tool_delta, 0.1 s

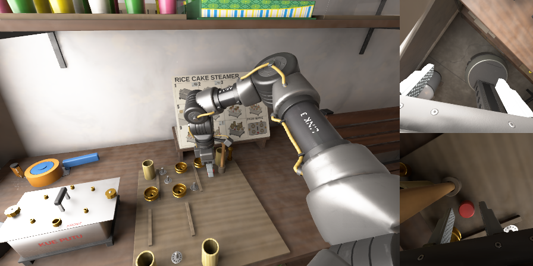R 42 506 548, 17 99 0, 1 0 -100, 44. L -502 260 -57, 0 100 0, 76 0 65, 110. Base. Head -34 32. Camera 541, 0 53 85, 100 0 0

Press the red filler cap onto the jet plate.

R499500508500500500500 L500500500 B500500500
